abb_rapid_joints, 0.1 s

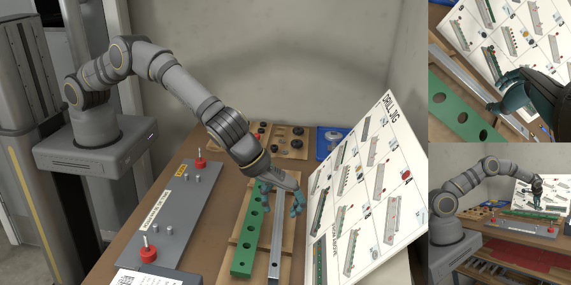R joints 22 54 -9 60 40 39 -53, 636 -224 67, 0 0 -100, 100 4 0, 39, tips 12 13 105, 20 64 105, 5 65 105. Torso joints 519. Base. Camera 666 -793 534, -25 84 -48, 96 26 -4
MoveAbsJ [22.3,54.0,-9.0,59.7,39.7,39.0,-53.2], vmax, fine, tool0;
g_MoveTo 38.8;
Set_thumb [12.4,13.2,104.6];
Set_index [20.2,64.5,104.8];
Set_middle [5.1,64.8,105.2];
Set_torso [518.6];
Set_base [0.0,0.0,0.0];

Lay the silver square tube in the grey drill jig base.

MoveAbsJ [22.4,54.2,-8.8,60.1,39.9,38.4,-53.7], vmax, fine, tool0;
g_MoveTo 37.5;
Set_thumb [12.4,14.8,104.6];
Set_index [20.2,63.8,104.8];
Set_middle [5.1,63.3,105.1];
Set_base [-0.1,0.0,0.0];
